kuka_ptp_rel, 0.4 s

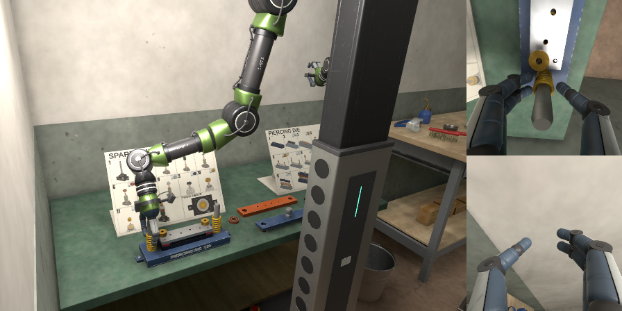R joints 17 -20 139 0 -66 0, 512 -354 1281, 96 -29 5, -4 1 100, 40, tips 0 -29 145, 12 28 146, -12 28 146. L joints 81 7 68 -38 -85 -74, 80 614 860, 2 -2 -100, -100 0 -2, 37, tips 0 28 146, 12 -26 147, -12 -26 147. Torso joints 836. Base. Camera -798 836 1489, 81 -46 -37, -48 -87 4

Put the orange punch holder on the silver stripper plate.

R: PTP_REL {A1 0.05, A2 0.00, A3 -0.01, A4 0.05, A5 0.01, A6 -0.04}
R: GRIP(40.1)
L: PTP_REL {A1 0.01, A2 -1.14, A3 4.65, A4 0.13, A5 -2.75, A6 -2.18}
L: GRIP(39.7)
